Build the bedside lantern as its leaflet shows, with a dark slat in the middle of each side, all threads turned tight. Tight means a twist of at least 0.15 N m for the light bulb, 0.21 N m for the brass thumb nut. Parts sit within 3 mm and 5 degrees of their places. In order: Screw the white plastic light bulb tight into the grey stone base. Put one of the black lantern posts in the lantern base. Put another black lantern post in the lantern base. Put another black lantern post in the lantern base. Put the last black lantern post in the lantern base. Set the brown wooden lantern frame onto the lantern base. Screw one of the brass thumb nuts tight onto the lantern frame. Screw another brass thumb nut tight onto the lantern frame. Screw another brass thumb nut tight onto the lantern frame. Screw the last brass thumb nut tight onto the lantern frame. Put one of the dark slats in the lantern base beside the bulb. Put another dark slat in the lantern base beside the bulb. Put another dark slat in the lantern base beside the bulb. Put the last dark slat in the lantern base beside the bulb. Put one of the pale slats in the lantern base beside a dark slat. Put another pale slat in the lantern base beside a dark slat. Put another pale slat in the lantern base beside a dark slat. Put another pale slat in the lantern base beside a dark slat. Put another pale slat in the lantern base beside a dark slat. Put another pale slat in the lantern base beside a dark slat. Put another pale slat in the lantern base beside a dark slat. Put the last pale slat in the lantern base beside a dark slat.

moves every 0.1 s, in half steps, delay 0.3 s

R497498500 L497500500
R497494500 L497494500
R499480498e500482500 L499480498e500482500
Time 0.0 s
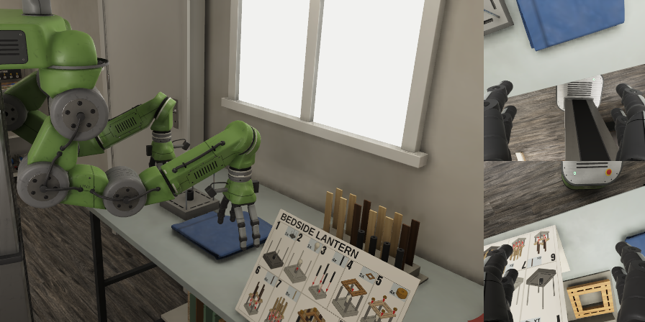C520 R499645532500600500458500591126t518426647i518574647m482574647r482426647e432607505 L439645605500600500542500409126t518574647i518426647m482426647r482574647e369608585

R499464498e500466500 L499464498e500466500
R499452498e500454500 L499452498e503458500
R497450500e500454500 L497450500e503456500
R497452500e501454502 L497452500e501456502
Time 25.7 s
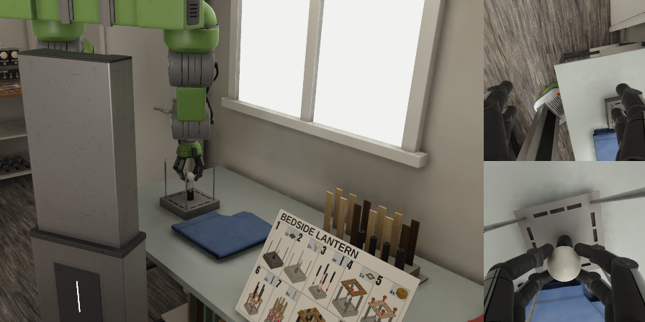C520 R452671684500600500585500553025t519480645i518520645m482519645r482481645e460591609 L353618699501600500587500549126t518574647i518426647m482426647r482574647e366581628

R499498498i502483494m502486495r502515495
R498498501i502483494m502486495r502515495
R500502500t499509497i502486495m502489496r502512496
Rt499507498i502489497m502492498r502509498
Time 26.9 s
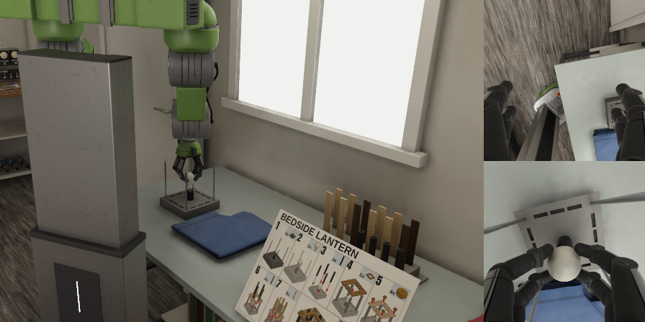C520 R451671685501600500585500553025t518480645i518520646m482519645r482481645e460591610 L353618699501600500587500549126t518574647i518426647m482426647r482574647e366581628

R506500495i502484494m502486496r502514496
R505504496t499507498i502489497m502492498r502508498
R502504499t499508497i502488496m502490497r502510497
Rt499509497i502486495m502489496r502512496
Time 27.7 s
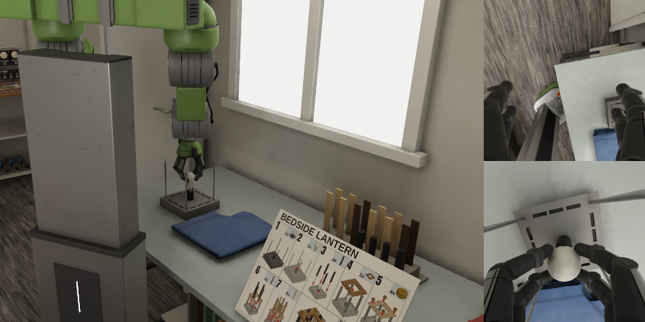C520 R452670685501600500585500553025t518479645i518520646m482519646r482481645e460591610 L353618699501600500587500549126t518574647i518426647m482426647r482574647e366581628

R499498493i502485495m502488496r502513496
R499500493i502485495m502488496r502513496
R499498496t500508497i502488496m502491497r502510497
R496498495t500506498i502490497m502493498r502508498
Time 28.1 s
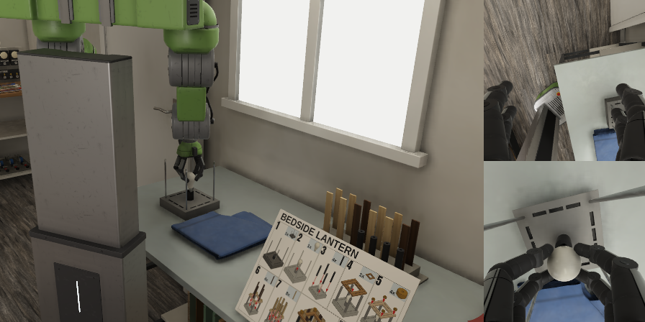C520 R452670684501600500585500553025t518479646i518520645m482519646r482481646e460591609 L353618699501600500587500549126t518574647i518426647m482426647r482574647e366581628

R496500498i502491497m502494498r502507498
R499502498i502490497m502494498r502507498
R500504497i502490497m502494498r502507498
R503504497t499507497i502488496m502492497r502509497
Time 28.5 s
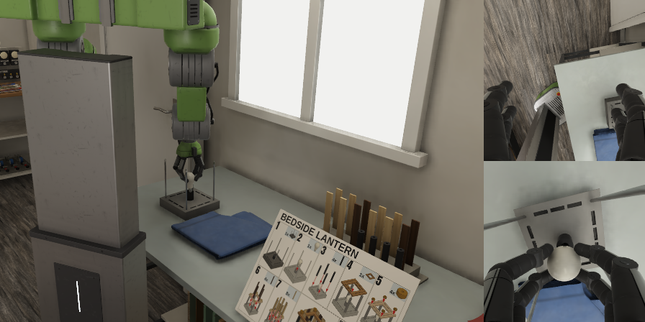C520 R451670684501600500585500553025t519479646i518520646m482519646r482480646e460591609 L353618699501600500587500549126t518574647i518426647m482426647r482574647e366581628

Rt499509497i502486495m502490497r502511496
R503504495t499510497i502484495m502488497r502513496
R499500496t499511496i502482493m502486495r502514495
R500502497i502482493m502485495r502515495
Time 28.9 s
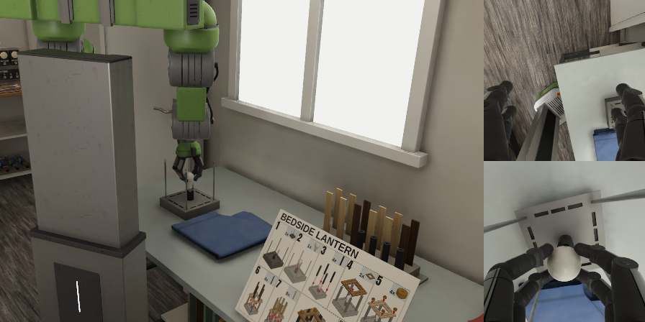C520 R451670684501600500585500553025t519479645i518520646m482519645r482481646e460591609 L353618699501600500587500549126t518574647i518426647m482426647r482574647e366581628

R502500499i502483494m502486495r502514495
R499498498t499509497i502486495m502489497r502512496
Rt499511496i502484494m502487496r502514495
R501498502t499507498i502489497m502492498r502508498
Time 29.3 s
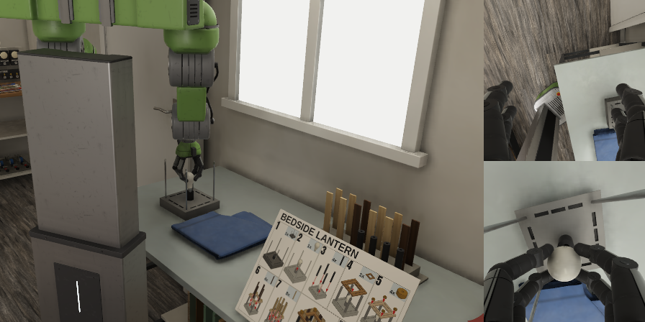C520 R451670684501600500585500553025t518480645i518520645m482519645r482481645e460591609 L353618699501600500587500549126t518574647i518426647m482426647r482574647e366581628

R504496502i502489497m502492498r502508498
R503500500i502489497m502492498r502508498
R502502499i502489497m502492498r502508498
R500504497t500507498i502489497m502492498r502508498
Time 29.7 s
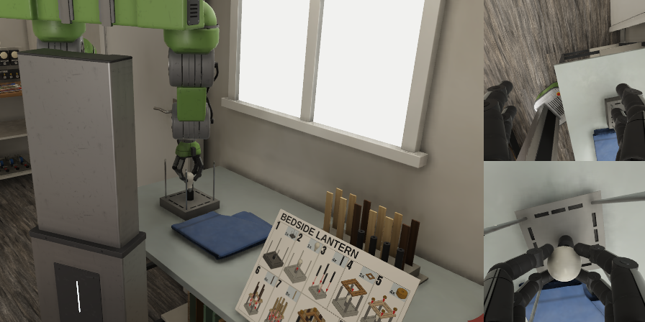C520 R451670685501600499585500553025t518479645i518520646m482519645r482481645e460591610 L353618699501600500587500549126t518574647i518426647m482426647r482574647e366581628

R502506496t500506498i502489496m502493498r502508498
Rt500507498i502488496m502491498r502509498
R503508495t499508497i502487495m502490497r502510497
Rt499509497i502485495m502489497r502512496
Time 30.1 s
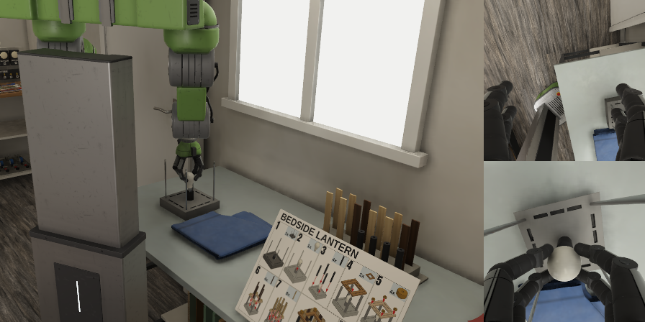C520 R451671685501600499585500553025t518479646i518520646m482519646r482480646e460591610 L353618699501600500587500549126t518574647i518426647m482426647r482574647e366581628

R502506496i502486495m502490497r502512496
Ri502486496m502490497r502511497
Ri502486496m502490497r502511497
R503506495i502486495m502490497r502511497
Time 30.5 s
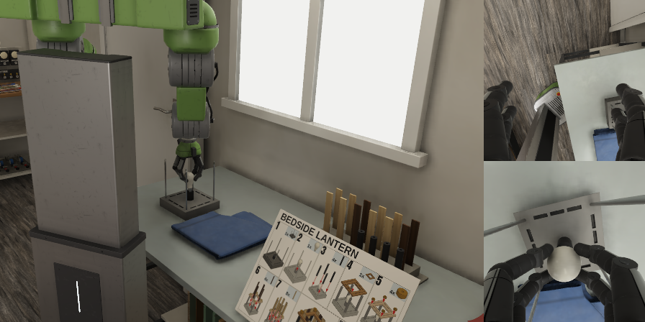C520 R451671685501600500585500553025t519479646i518520646m482519645r482481646e460591610 L353618699501600500587500549126t518574647i518426647m482426647r482574647e366581628

R503504495497500500500i502486495m502490497r502511497
R503502495i502486495m502490497r502511497
Ri502487495m502490497r502511497
R502502493i502487495m502490497r502511496
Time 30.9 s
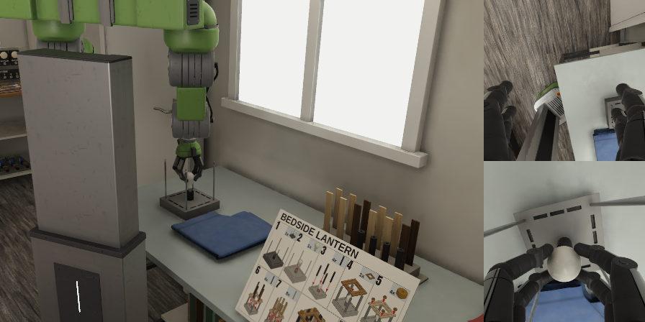C520 R451671685501600499585500553025t519479646i518520646m482519645r482481646e460590611 L353618699501600500587500549126t518574647i518426647m482426647r482574647e366581628

R499500493i502487495m502490497r502511496
Ri502487495m502490497r502511496
R502498496i502486496m502490497r502511497
R500498500i502486496m502490497r502511497
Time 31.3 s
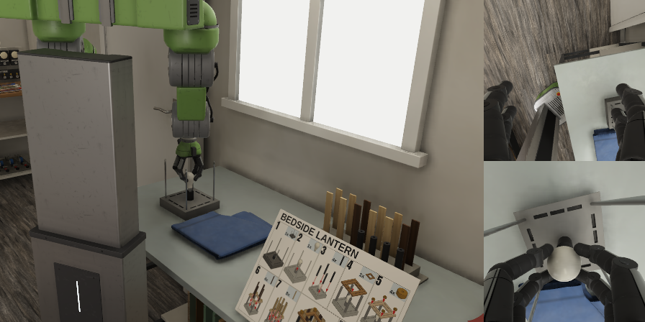C520 R451671685501600499585500553025t519479646i518520645m482519645r482481646e460590611 L353618699501600500587500549126t518574647i518426647m482426647r482574647e366581628

R500500500t499508497i502489496m502492497r502509497
R499502498t499506498i502491497m502495499r502506498
R500504497i502491497m502495499r502506498
Ri502489496m502493498r502507498
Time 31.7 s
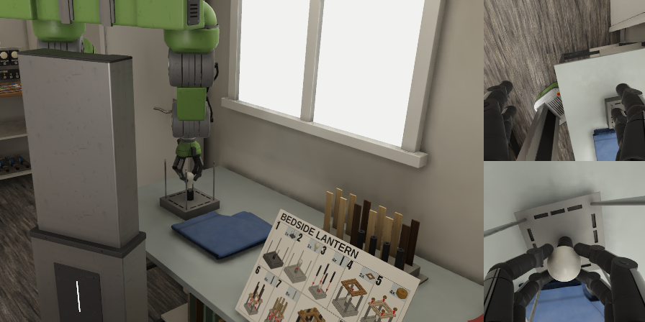C520 R451671685501600498585500553025t518479646i518520646m482519646r482481646e460590611 L353618699501600500587500549126t518574647i518426647m482426647r482574647e366581628

R502504496t500508497i502487495m502491497r502509497
R502506496t500509497i502485495m502489497r502511497
Rt500510496i502484494m502488496r502512496
R503506495i502484494m502488496r502513496
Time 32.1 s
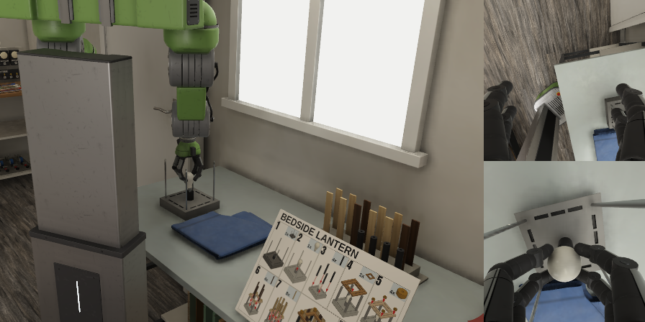C520 R450671685501600498585500553025t518479646i518520646m482519646r482481646e459590612 L353618699501600500587500549126t518574647i518426647m482426647r482574647e366581628

Ri502485494m502488496r502513496
R502506496i502484494m502488496r502513496
Rt499511496i502483494m502487496r502514496
R502506496499500498500i502482493m502487496r502515495
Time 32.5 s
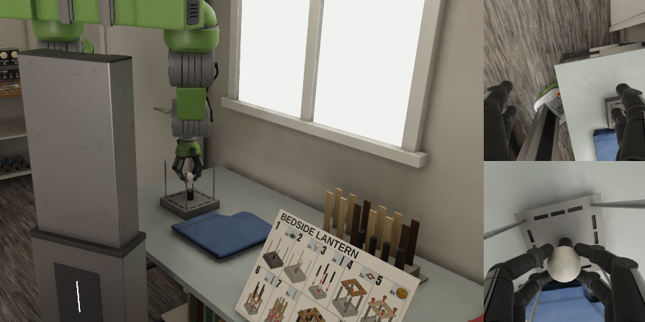C520 R451671686501600499585500553024t519480645i518520645m482518645r482481645e459590612 L353618699501600500587500549126t518574647i518426647m482426647r482574647e366581628

Rt499512496i502482493m502487496r502515495
R503502495499500498500i502483494m502487496r502514495
Ri502483494m502487496r502514495
Rt499511496i502483494m502487496r502514495
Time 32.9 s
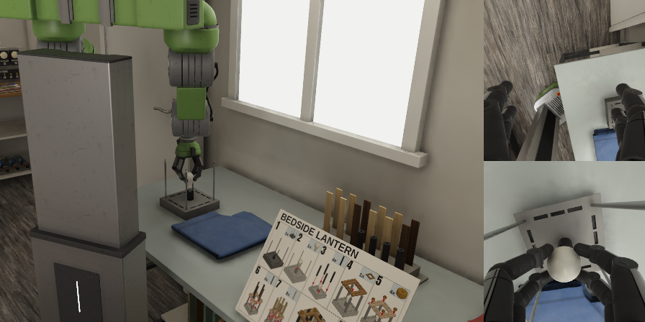C520 R450671686501600498585500553024t519480645i518520645m482518645r482481645e459590612 L353618699501600500587500549126t518574647i518426647m482426647r482574647e366581628

R502500493i502483494m502487496r502514496
R499498493i502483494m502487496r502513496
R500500494i502483494m502487496r502513496
R500498497i502483494m502487496r502513495
R498498501t499510496i502484494m502487496r502513495
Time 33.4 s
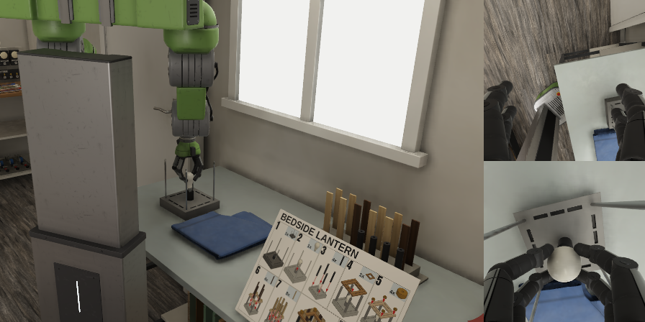C520 R451671685502600498585500553024t519480645i518520645m482519645r482481645e459590612 L353618699501600500587500549126t518574647i518426647m482426647r482574647e366581628

R500502500t499508497i502487496m502490497r502510497
R500502497t499506498i502490497m502493498r502507498
R502502496i502489497m502493498r502507498
R502504496i502488496m502493498r502508497
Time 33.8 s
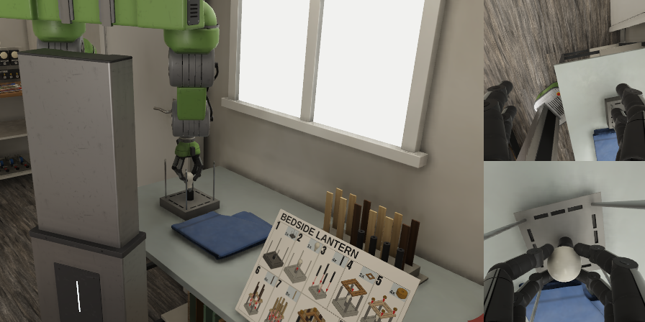C520 R450671686502600498585500553024t518480645i518520645m482519646r482481646e459590612 L353618699501600500587500549126t518574647i518426647m482426647r482574647e366581628

R502504496i502488496m502493498r502508497
R500504497t500508498i502487496m502491498r502510497
R502504496500500500500t500510497i502485495m502489497r502512496
R500506494502500499500t500511496i502483493m502487495r502514495
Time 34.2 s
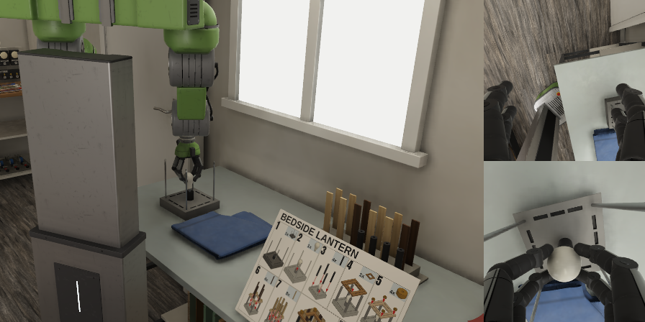C520 R450672686502600498585499553025t518479645i518520645m482519646r482481646e459590613 L353618699501600500587500549126t518574647i518426647m482426647r482574647e366581628

Ri502484494m502487495r502513495
R502506496t499510497i502485495m502488496r502512496
Ri502485495m502489497r502512496
R502506496499500498500i502485495m502489497r502513496
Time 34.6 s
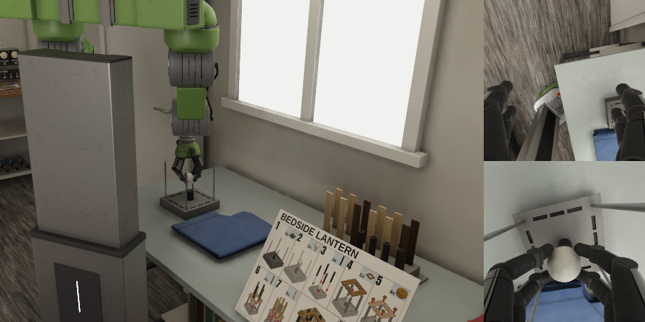C520 R450672686503600499585499553024t519480645i518520645m482519646r482481645e459590612 L353618699501600500587500549126t518574647i518426647m482426647r482574647e366581628

Ri502485495m502489496r502512496
R502498499501500502500i502485495m502488496r502512496
Ri502485495m502488496r502512496
R503500497500500500500i502485494m502489496r502512496
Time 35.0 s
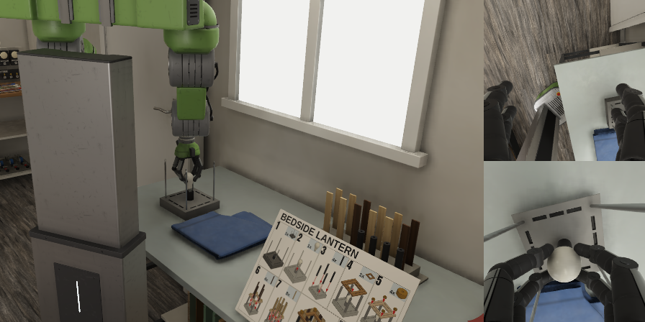C520 R450672686503600499585498553024t519480645i518520645m482519645r482481645e459590613 L353618699501600500587500549126t518574647i518426647m482426647r482574647e366581628

R502500496i502485494m502489496r502512496
Ri502485494m502489496r502512496
R502496496t499506498i502490498m502494499r502507499
R505490490501500502500t499505498i502491498m502495499r502506499
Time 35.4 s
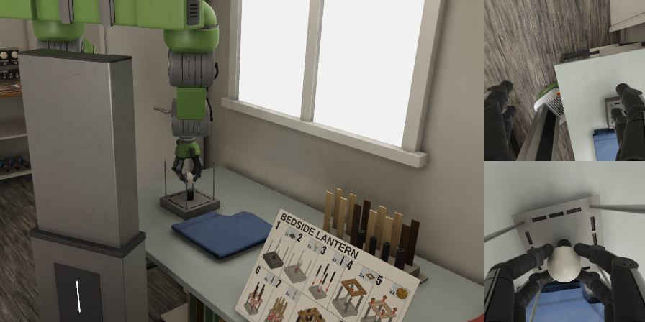C520 R450672686503600499585498553024t519480646i518520645m482518645r482481645e459590612 L353618699501600500587500549126t518574647i518426647m482426647r482574647e366581628

R508482488501500504500i502491497m502495499r502506498
R508480485501500504500i502491497m502495498r502506498
R507482486i502491497m502495498r502505498
R505490490501500502500i502491497m502495498r502505498
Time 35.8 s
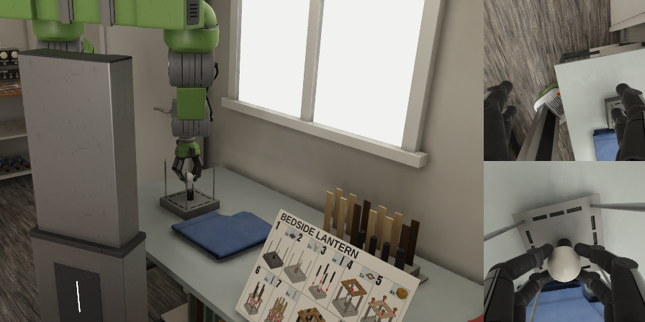C520 R451671686502600499585498553025t518479646i518520646m482519646r482481646e459590611 L353618699501600500587500549126t518574647i518426647m482426647r482574647e366581628

Ri502490497m502494498r502506498
Rt500506498i502490496m502494498r502507498
Rt500507498i502489496m502493498r502507498
Ri502489496m502493498r502507498
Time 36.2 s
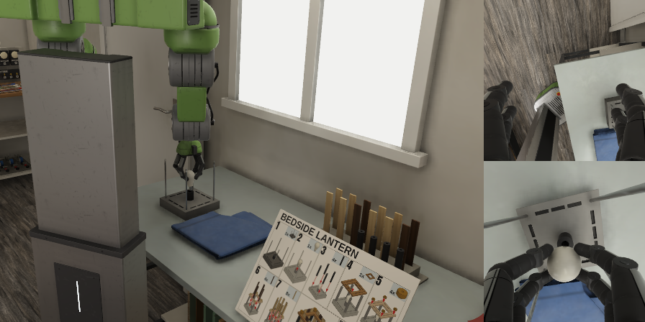C520 R452668683500600500585500553025t518479646i518520646m482519646r482481646e460591608 L353618699501600500587500549126t518574647i518426647m482426647r482574647e366581628

Ri502489497m502493498r502508498
R502502496i502489497m502494498r502508498
R503506497i502490497m502494498r502508498
R502508499t499506498i502490497m502494499r502507498
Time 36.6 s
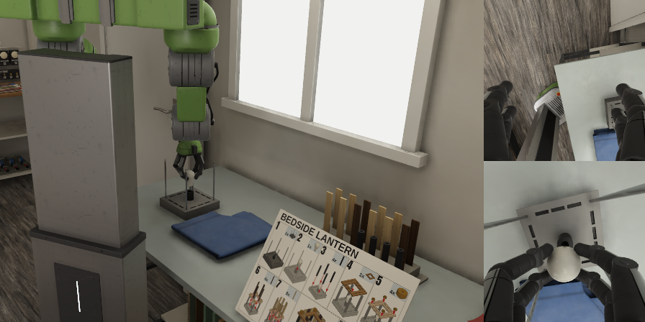C520 R452668684500600500585500553025t519479646i518520645m482519646r482481646e461591608 L353618699501600500587500549126t518574647i518426647m482426647r482574647e366581628

R502508499i502490497m502494499r502507498
R502508499i502490497m502495499r502507498
R502506499i502490497m502495498r502506498
R500506497t499505498i502491497m502495498r502506498
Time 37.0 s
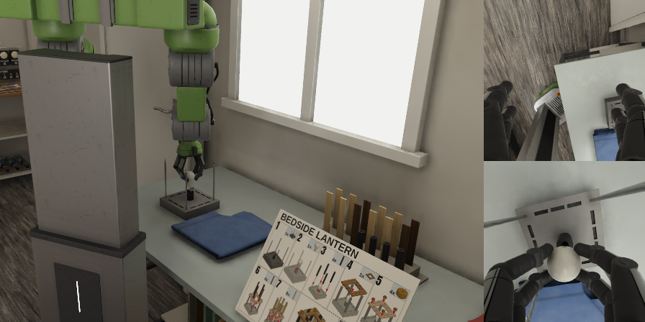C520 R452670684500600500585500553025t519479646i518520646m482519646r482481646e461591608 L353618699501600500587500549126t518574647i518426647m482426647r482574647e366581628

R502508496t499506498i502489496m502494498r502507498
R503512495t499508498i502487496m503492498r503509498
R503514495t500510496i503484494m503488496r503512496
R502500499500500500500t500511496i503484494m503488496r503513496
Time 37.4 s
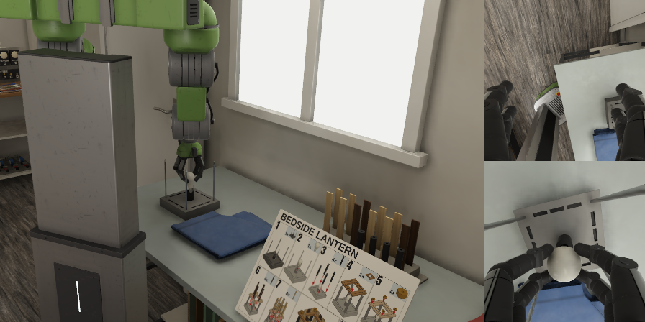C520 R452671684500600500585500553025t519479646i518520646m482519646r482481645e460592609 L353618699501600500587500549126t518574647i518426647m482426647r482574647e366581628

R503498495i503484494m503489496r503512496
Ri503484494m503489496r503512496
Ri503484494m503489496r503512496
Ri503484494m503489496r503512496
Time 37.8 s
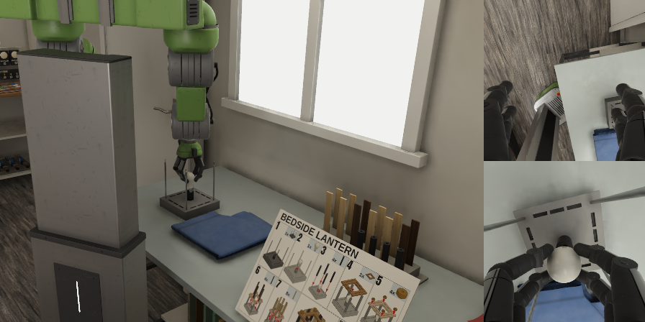C520 R452671684500600500585500553024t519480645i518520645m482518645r482481645e460592609 L353618699501600500587500549126t518574647i518426647m482426647r482574647e366581628

Ri503484494m503489496r503512496
Rt499509497i503486495m503491497r503510497
R502502496t499506498i502490497m503494499r503507498
Ri503490497m503494499r503507498
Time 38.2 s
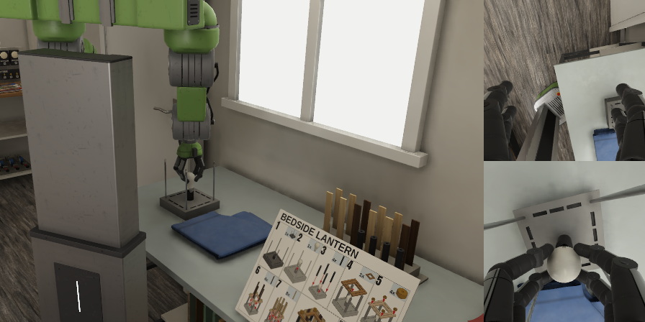C520 R452671684500600500585500553024t519480645i518520645m482518645r482481645e461592608 L353618699501600500587500549126t518574647i518426647m482426647r482574647e366581628

R502504496t499508498i503488496m503492498r503509498
Rt499509497i503485495m503490497r503510497
Rt499511496i503484494m503488496r503512496
R502502496t500510496i503485494m503489496r503512496
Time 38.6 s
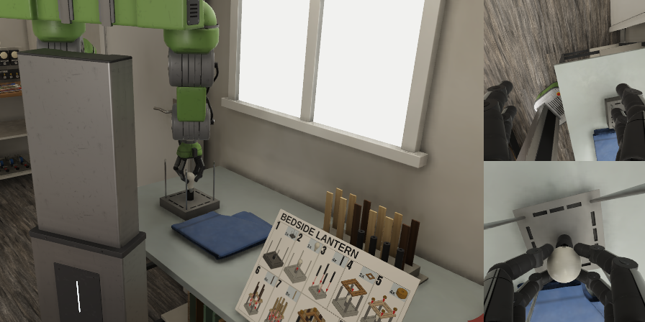C520 R452671684500600501585500553025t518479645i518520646m482519646r482481645e461592608 L353618699501600500587500549126t518574647i518426647m482426647r482574647e366581628

R503502495t500510497i503485495m503489497r503511497
Ri503485495m503490497r503511497
R499498496i503485495m503490497r503511497
R499500498i503486495m503490497r503511497
R502500499t499508497i503487496m503492498r503510497
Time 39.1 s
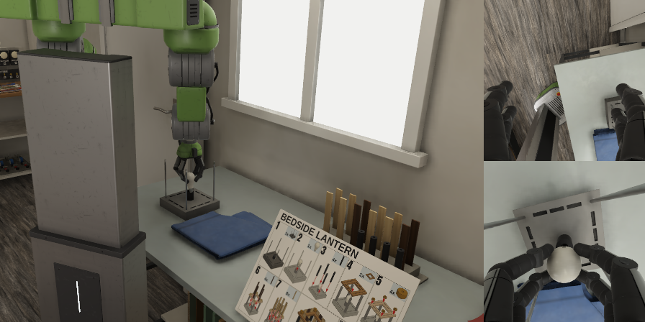C520 R452671684500600500585500553024t519480645i518520645m482518645r482481645e461592608 L353618699501600500587500549126t518574647i518426647m482426647r482574647e366581628

R504496499i503488496m503493498r503509497
R503498500i503488496m503492498r503509497
R503502500500502500500t499505498i502491497m503495498r503506498
R502504499t499504499i502492498m502496499r502504499
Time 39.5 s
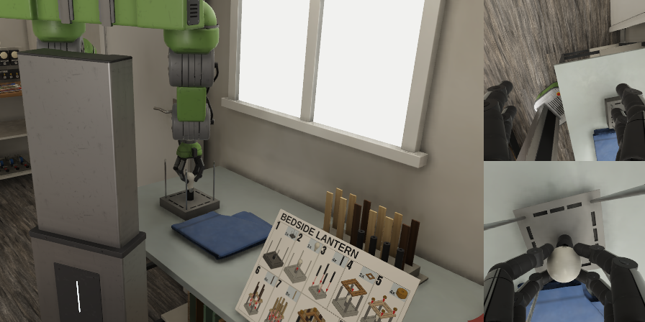C520 R452671684500600500585500553024t519480646i518520645m482518645r482481646e460592608 L353618699501600500587500549126t518574647i518426647m482426647r482574647e366581628

R502506496500500500500t499505498i502491497m502496499r502505499
Rt500508498i502488496m502493498r502508498
R502504493t500509497i503486495m503490497r503510497
R503502492t500510496i503485494m503489496r503512496
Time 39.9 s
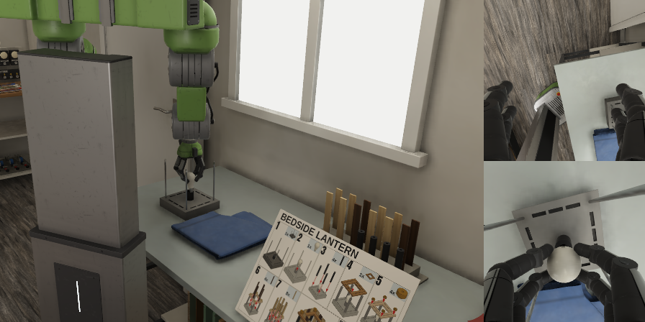C520 R452671684500600500585500552025t518479645i518520646m482519646r482481646e461592609 L353618699501600500587500549126t518574647i518426647m482426647r482574647e366581628

R506502492t499510497i503485495m503490497r503512497
R505502493i503486495m503490497r503511496
R499498493i503486495m503490497r503511496
Rt499509497i503486495m503491497r503511497
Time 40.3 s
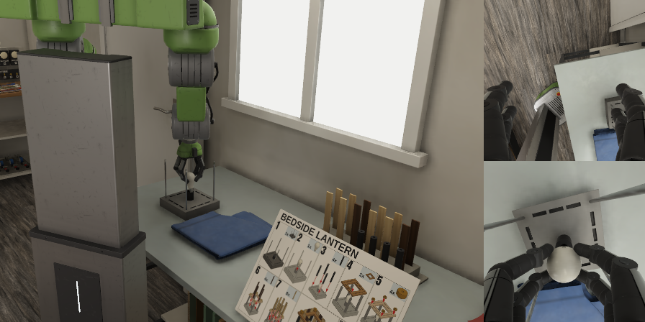C520 R452671684500600500585500553024t519479645i518519645m482518645r482481646e461592609 L353618699501600500587500549126t518574647i518426647m482426647r482574647e366581628

Rt499508497i503488496m503492498r503509497
R497496497t500505498i502492498m502496499r502505499
R497498497i502492498m502497499r502505499
R499502498i502492498m502496499r502505499
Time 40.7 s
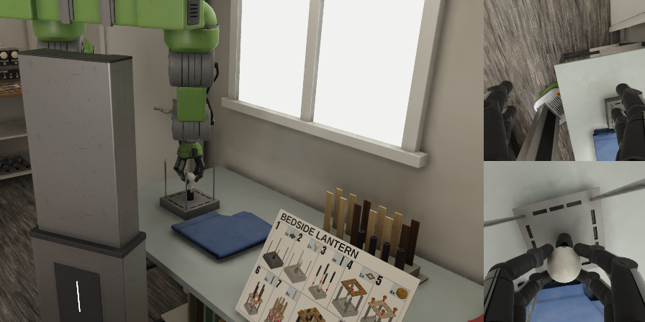C520 R452671683500600500585500553024t518480646i518519645m482518645r482481646e461592608 L353618699501600500587500549126t518574647i518426647m482426647r482574647e366581628

R500504497i502491497m502496499r502505498
R502506496t499506498i502490497m502495499r502506498
Rt499507498i503488496m503493498r503508498
Rt499508497i503486495m503491497r503509497
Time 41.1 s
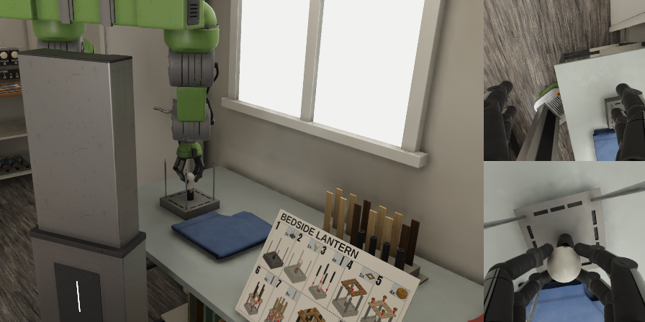C520 R452671684500600500585500553025t519479645i518520646m482519646r482481646e460592608 L353618699501600500587500549126t518574647i518426647m482426647r482574647e366581628

R502502496t499509497i503485495m503489497r503511497
Ri503485495m503490497r503511497
Ri503485495m503490497r503511497
R502504496i503486495m503490497r503511497
R502506496i503486495m503490497r503510497
Ri503487495m503491497r503510497
Ri503487495m503491497r503510497
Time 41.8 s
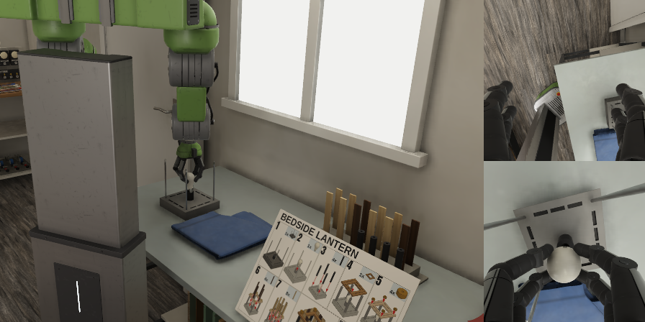C520 R452671684500600500585500553024t518479645i518519645m482518645r482481646e460592608 L353618699501600500587500549126t518574647i518426647m482426647r482574647e366581628

R502504499i503487495m503491497r503510497
Ri503487495m503491497r503510497
Ri503486495m503491497r503510497
R502504496i503486495m503491497r503510497
R502506496i503486495m503491497r503511497
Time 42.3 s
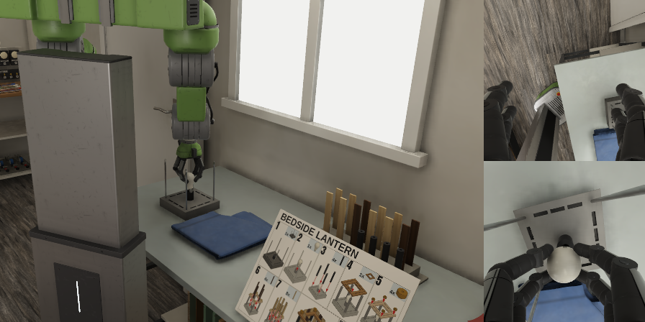C520 R451671684500600500585500553024t518479645i518519645m482518645r482481645e460592609 L353618699501600500587500549126t518574647i518426647m482426647r482574647e366581628

Rt500510497i503486495m503490497r503511497
Ri503486495m503490498r503511497
Ri503486495m503490498r503511497
Rt499509497i503486495m503491498r503510497
Ri503487495m503492497r503509497
Rt499508497i503488496m503492498r503509498
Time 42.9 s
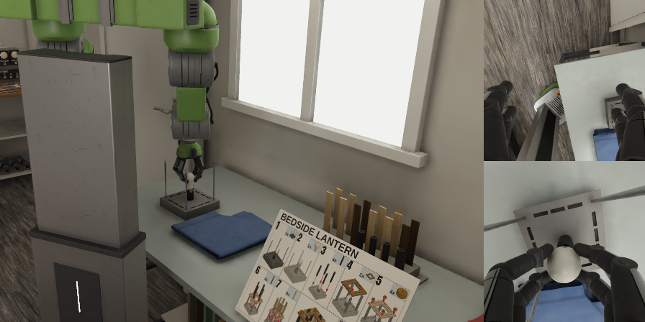C520 R451671684500600500585500553024t519480645i518519645m482518645r482481645e460592609 L353618699501600500587500549126t518574647i518426647m482426647r482574647e366581628

R504502499i503488496m503493498r503508498
Ri503488496m503492498r503509498
R503504497i503487496m503492498r503509498
R502506496i503487495m503492497r503509497
Ri503487495m503492497r503509497
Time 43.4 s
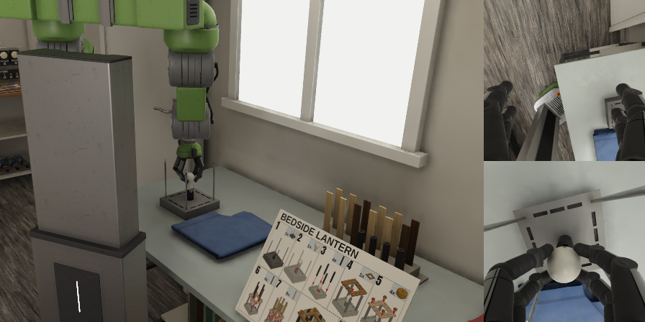C520 R452671684500600500585500553024t518480645i518520646m482518645r482481645e460592609 L353618699501600500587500549126t518574647i518426647m482426647r482574647e366581628

R502506496i503487495m503492497r503509497
R504504499t499509497i503486495m503491498r503510498
R505502496t500510496i503485494m503490497r503511497
Ri503484494m503490497r503511497
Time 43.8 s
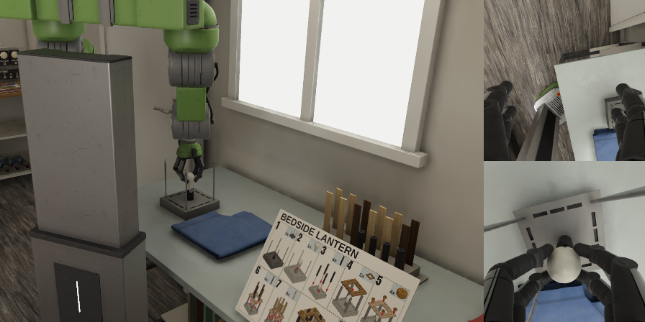C520 R452671684500600500585500553024t518480645i518520645m482518645r482481645e460592609 L353618699501600500587500549126t518574647i518426647m482426647r482574647e366581628

R503504495i503485494m503490497r503511496
R503506497i503485495m503490497r503511497
Ri503485495m503489497r503512497
Rt499510497i503484495m503489497r503512497
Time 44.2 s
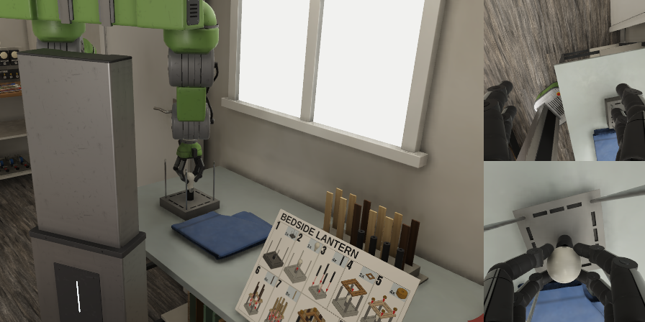C520 R452671684500600500585500553024t519480645i518519645m482518645r482481645e460592609 L353618699501600500587500549126t518574647i518426647m482426647r482574647e366581628

R507504496i503484494m503489497r503512497
R505504496i503484494m503489497r503511497
R502504496i503485494m503490497r503511496
Rt499509497i503486495m503491497r503510497
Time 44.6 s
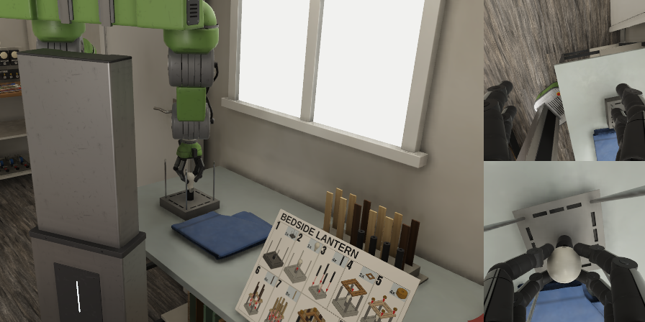C520 R452671684500600500585500553024t519480645i518519646m482518645r482482645e461592609 L353618699501600500587500549126t518574647i518426647m482426647r482574647e366581628

Ri503486495m503492497r503510497
R503506497i503487495m503492497r503509497
R505504496i503487495m503492497r503509497
R506502495i503486495m503491498r503509497
Ri503485494m503490497r503510497
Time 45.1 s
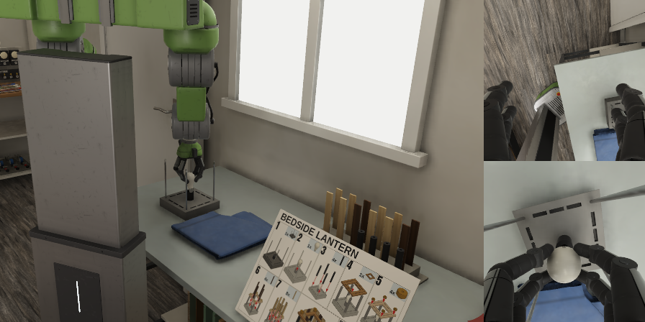C520 R452671684500600500585500553024t519480645i518519646m482518645r482482645e460592609 L353618699501600500587500549126t518574647i518426647m482426647r482574647e366581628

Ri503485494m503490497r503510497
R502504496i503485495m503490497r503510497
R502506496i503486495m503491497r503510497
Ri503486495m503491498r503510498
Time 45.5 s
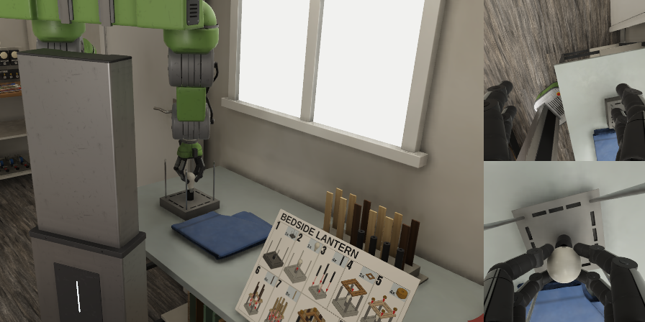C520 R452671684500600500585500553024t519480645i518519645m482518645r482481645e461592609 L353618699501600500587500549126t518574647i518426647m482426647r482574647e366581628

R506504495i503486495m503491498r503510498
R505502493i503486495m503491498r503510497
R502504493i503486495m503491497r503510497
Ri503487495m503492497r503509497
